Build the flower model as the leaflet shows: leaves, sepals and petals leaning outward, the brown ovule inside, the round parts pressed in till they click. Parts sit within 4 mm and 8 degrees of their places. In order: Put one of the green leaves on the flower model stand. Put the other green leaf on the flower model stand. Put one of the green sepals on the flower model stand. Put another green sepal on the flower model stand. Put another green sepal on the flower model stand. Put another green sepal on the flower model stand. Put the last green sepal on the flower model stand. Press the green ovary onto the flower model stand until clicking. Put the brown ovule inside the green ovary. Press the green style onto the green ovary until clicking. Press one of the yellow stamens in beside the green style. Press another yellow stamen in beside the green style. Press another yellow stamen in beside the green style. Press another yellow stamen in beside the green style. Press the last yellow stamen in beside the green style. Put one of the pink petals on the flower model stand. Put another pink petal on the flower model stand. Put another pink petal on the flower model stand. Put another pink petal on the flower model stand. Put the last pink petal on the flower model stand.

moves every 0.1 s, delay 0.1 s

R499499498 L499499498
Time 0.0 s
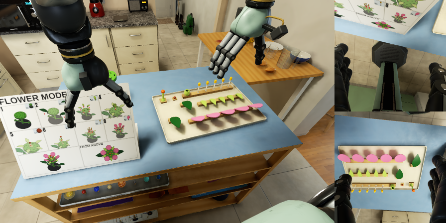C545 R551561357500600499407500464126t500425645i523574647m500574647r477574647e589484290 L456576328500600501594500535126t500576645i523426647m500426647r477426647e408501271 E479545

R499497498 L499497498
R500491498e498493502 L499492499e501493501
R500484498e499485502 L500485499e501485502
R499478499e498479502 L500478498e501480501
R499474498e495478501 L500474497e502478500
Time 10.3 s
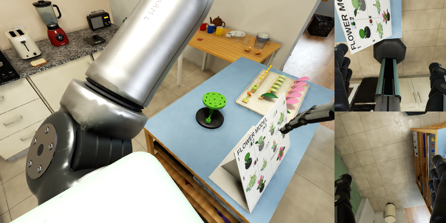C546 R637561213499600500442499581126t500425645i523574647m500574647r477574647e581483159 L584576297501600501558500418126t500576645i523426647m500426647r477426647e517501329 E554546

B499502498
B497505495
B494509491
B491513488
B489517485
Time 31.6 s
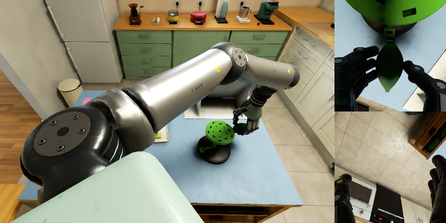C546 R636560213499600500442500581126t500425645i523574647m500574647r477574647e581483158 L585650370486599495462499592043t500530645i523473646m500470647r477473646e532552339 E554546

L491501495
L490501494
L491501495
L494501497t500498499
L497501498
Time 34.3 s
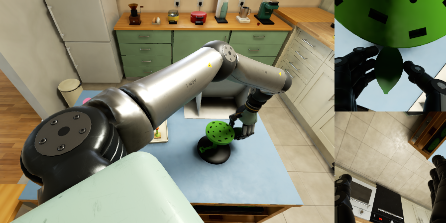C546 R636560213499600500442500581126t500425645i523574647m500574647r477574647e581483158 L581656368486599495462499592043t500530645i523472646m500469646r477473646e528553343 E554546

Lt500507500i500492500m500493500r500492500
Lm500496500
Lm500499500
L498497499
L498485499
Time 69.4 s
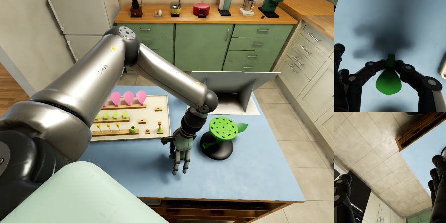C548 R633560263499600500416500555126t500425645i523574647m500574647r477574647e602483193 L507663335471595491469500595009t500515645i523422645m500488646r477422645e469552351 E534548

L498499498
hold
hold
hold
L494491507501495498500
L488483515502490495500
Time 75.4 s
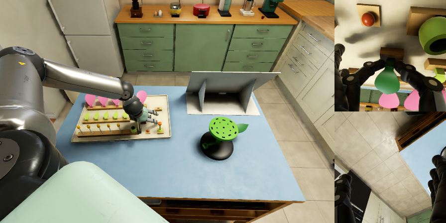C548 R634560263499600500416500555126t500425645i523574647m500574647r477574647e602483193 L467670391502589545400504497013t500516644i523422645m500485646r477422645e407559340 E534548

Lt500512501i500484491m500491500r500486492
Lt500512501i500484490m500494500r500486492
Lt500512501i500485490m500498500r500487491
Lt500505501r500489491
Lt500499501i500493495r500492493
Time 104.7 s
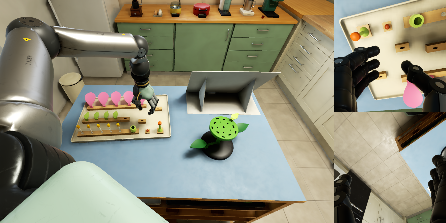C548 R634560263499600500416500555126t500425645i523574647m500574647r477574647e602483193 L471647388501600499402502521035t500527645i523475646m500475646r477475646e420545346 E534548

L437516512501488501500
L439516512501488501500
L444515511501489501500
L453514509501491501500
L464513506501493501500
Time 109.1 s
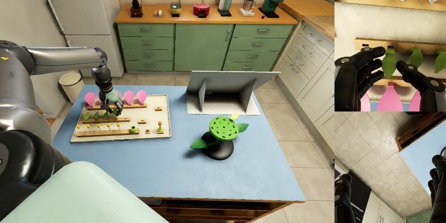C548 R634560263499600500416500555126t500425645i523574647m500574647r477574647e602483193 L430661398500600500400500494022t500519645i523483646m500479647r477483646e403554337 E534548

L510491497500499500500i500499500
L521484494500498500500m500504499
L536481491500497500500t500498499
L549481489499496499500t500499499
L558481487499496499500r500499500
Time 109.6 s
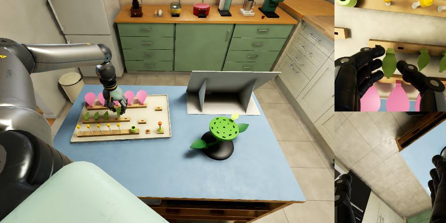C548 R634560263499600500416500555126t500425645i523574647m500574647r477574647e602483193 L439656396501600500400501492022t500520645i523483646m500479647r477482646e405553338 E534548

L560482486500496500500
L560482486500495499500t500495499i500501500m500505498r500501500
L561482486499495499500e532491516
L560482486499496499500t500494499e537490516
L561482486500496499500t500495499m500506499e538490514
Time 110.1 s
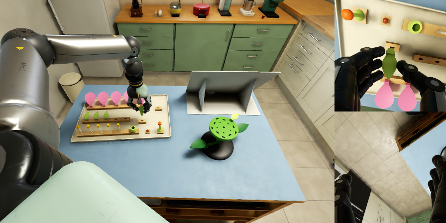C548 R634560263499600500416500555126t500425645i523574647m500574647r477574647e602483193 L471646389502600499401502483022t500519645i523483646m500479647r477482646e417550345 E534548

L562483486500495499500t500497499m500505499e543487513
L560484487500495499500t500498499e545488511
L562483487500496498500t500499499i500499500r500499500e550485509
L560485486500496499500t500499500m500505499e549485505
L562483486500495498500t500499500m500504499e552490503
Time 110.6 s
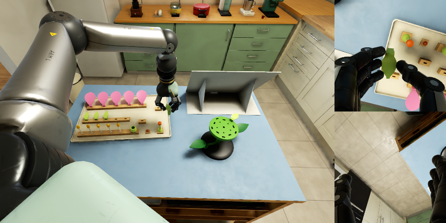C548 R634560263499600500416500555126t500425645i523574647m500574647r477574647e602483193 L505638382504600499403503475022t500519645i523483646m500479647r477483646e439543351 E534548

L560485486500495498500e551494500
L560485487500495498500
L558487487500496499500e556492492
L554488487500496499500e553491489
L546491489501496499500e545498489
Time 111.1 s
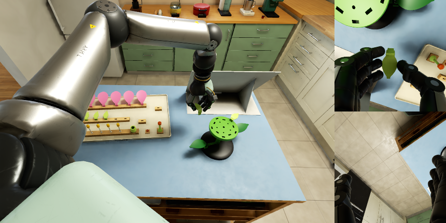C548 R633560263499600500416500555126t500425645i523574647m500574647r477574647e601483193 L538630375506600499406505466023t500520645i523483646m500479647r477482646e467537350 E534548

L531499492e534503491
L517507496500499499500
L506506499
hold
hold
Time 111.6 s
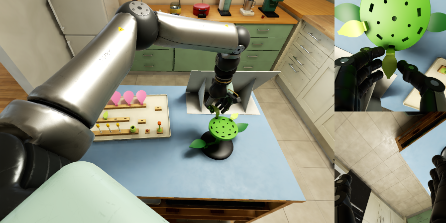C548 R633560263499600500416499555126t500425645i523574647m500574647r477574647e601483193 L553630372507600500408506462023t500520645i523482646m500479647r477482646e481538346 E534548

hold
hold
hold
L498499499
L497499500
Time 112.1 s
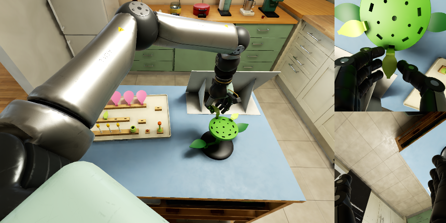C548 R633560263499600500416500555126t500425645i523574647m500574647r477574647e601483193 L554630371507600500408506463023t500520645i523482646m500479647r477482646e481538346 E534548

L497499500
hold
hold
hold
L500500497
L501501496500500501500
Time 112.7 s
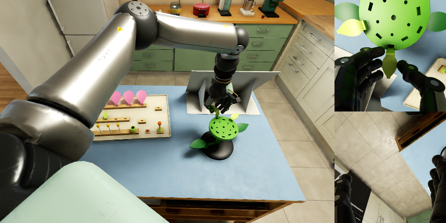C548 R633560263499600500416500555126t500425645i523574647m500574647r477574647e601483193 L553630372507600500408506463023t500520645i523482646m500479647r477482646e481538347 E534548

hold
L499501498
L498502499
L498502499
L499503499
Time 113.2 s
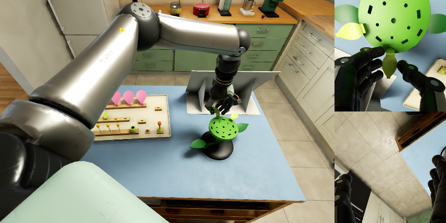C548 R633560263499600500416500555126t500425645i523574647m500574647r477574647e601483193 L554631371506600500407505463023t500520645i523482646m500479647r477482646e482538346 E534548

L499503499
L499502499
hold
hold
hold
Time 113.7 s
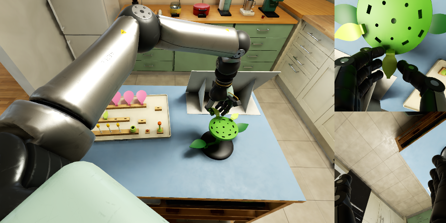C548 R633560263499600500416500555126t500425645i523574647m500574647r477574647e601483193 L554632370506600500407505463023t500520645i523482646m500479647r477482646e482539346 E534548

L498502499
L498505499
L499505499
L499504499m500503499
Lt500499500m500501500
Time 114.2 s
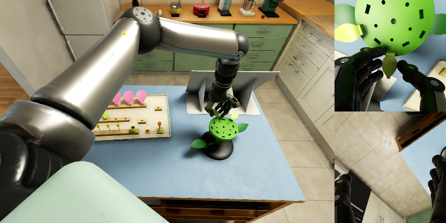C548 R633560263499600500416500555126t500425645i523574647m500574647r477574647e601483193 L554634370506600500407505463023t500520645i523482646m500479647r477482646e483540346 E534548

Lt500501500m500499500
Li500499500r500499500
Lt500502500i500498500m500499500r500498500
Li500498500m500499500r500498500
Lt500503500i500496500m500497500r500496500
Lt500506499i500494500m500495499r500494500
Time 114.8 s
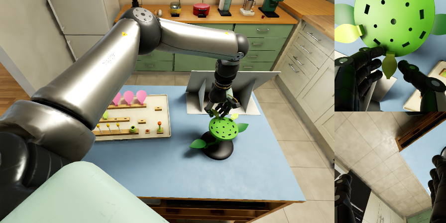C548 R633560263499600500416500555126t500425645i523574647m500574647r477574647e601483193 L554635370506600500407505463026t500522645i523481646m500478647r477480646e483541346 E534548

Lm500497499
hold
L498497499i500498500
L496487500
L491477501
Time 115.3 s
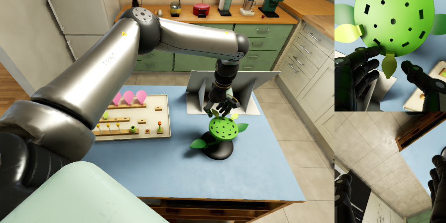C548 R633560263499600500416500555126t500425645i523574647m500574647r477574647e601483193 L554634370506600500407505463035t500527645i523475646m500474646r477475646e482540346 E534548

L472481504500502500500
L451491508500503501500
L438501511500504501500e448496510
L435507512500504500500e448498507
L436510511499504501500e451503504
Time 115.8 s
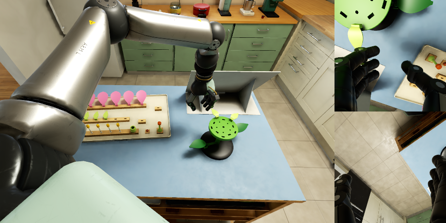C548 R633560263499600500416499555126t500425645i523574647m500574647r477574647e601483193 L532629375505600500406505467036t500528645i523474646m500474646r477475646e464536350 E534548

L436511511499504501500e453505501
L436513511500505501500e453506498
L437513511500505501500e454506495
L437513511500504501500e458507493
L436514511500504501500e459509491
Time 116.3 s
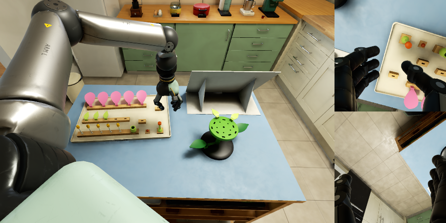C548 R633560263499600500416499555126t500425645i523574647m500574647r477574647e601483193 L498636381504600499403504475036t500528645i523474646m500474646r477475646e436538350 E534548

L437514510500504501500e462508489
L437515510500504501500
L438515511501504501500
L439515511501504501500
L438515510500504501500
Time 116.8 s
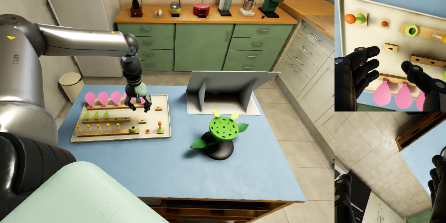C548 R634560263499600500416500555126t500425645i523574647m500574647r477574647e602483193 L464645388503600500402502483036t500528645i523474646m500474646r477475646e414543343 E534548

L439516510500504501500e476518487
L439517510501504502500e478518487
L440517510501504502500
L446515509500504501500
L455514507500503501500
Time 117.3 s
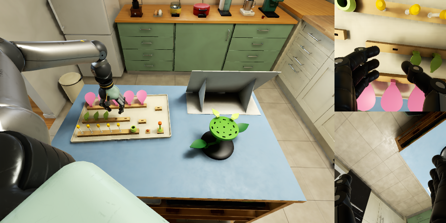C548 R634559263499600500416500555126t500425645i523574647m500574647r477574647e602483193 L431654394501600499400501490036t500528645i523474646m500474646r477475646e401551335 E534548

L465512505501502501500
L476510503
L488505501501501500500
hold
hold
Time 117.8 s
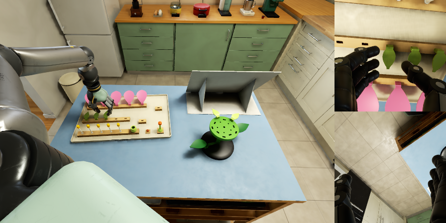C548 R634559263499600500416500555126t500425645i523574647m500574647r477574647e602483193 L417660397500600500400500494036t500528645i523474646m500474646r477475646e399554333 E534548

hold
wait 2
L501499498
L502499498
hold
hold
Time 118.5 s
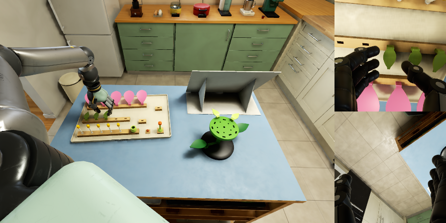C548 R634559263499600500416500555126t500425645i523574647m500574647r477574647e602483193 L417660397500600500400500494036t500528645i523474646m500474646r477475646e398554333 E534548

hold
L500505499
L500511499500501500500e506506504
L500514498e505510504
L500513498
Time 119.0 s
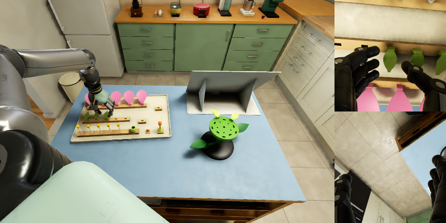C548 R634559263499600500416500555126t500425645i523574647m500574647r477574647e602483193 L417663397500600500400500494036t500528645i523474646m500474646r477475646e399555334 E534548

L500509498
L500504499
L500501499
hold
hold
